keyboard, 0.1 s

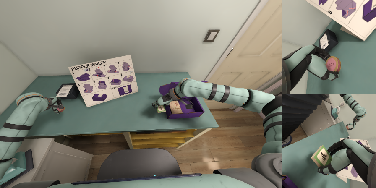R 115 483 300, -4 98 20, -98 -1 -18, 44, tips 13 8 105, 17 64 105, 3 64 105. L -498 499 294, -18 98 -8, 38 0 -92, 40, tips 12 -10 104, 18 -63 105, 3 -63 105. Base. Head -3 49. Camera 623, 0 77 63, 100 0 0

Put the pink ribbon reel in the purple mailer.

R> d24 f1 w4 e1 x15 L> d19 f1 s2 e6 l1 x15
